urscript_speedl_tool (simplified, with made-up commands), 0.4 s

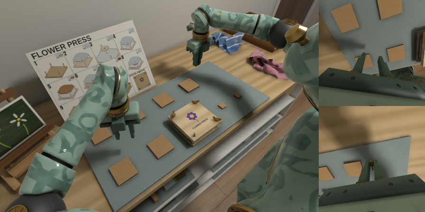R 158 513 763, -1 100 0, 78 1 62, 12. L -124 492 347, 0 100 0, 99 0 11, 36. Base. Camera 595, -2 73 69, 100 3 0

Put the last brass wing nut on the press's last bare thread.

right: speedl(in_tool([-0.133, -0.141, -0.039, 0.00, 0.00, -0.67]), a=5)
right: rq_move(254)
left: speedl(in_tool([0.000, 0.000, 0.000, 0.00, 0.00, 0.00]), a=5)
left: rq_move(172)
set_base([0.000, 0.000, 0.000])
